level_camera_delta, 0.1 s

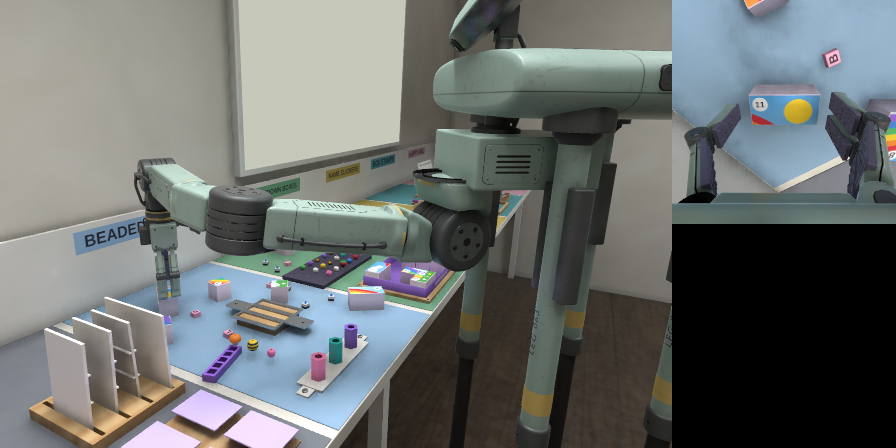R -371 398 949, 0 100 0, 40 0 -92, 94. Base. Camera 460, 0 26 97, 100 -1 0

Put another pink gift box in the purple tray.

R500514500 B500500500
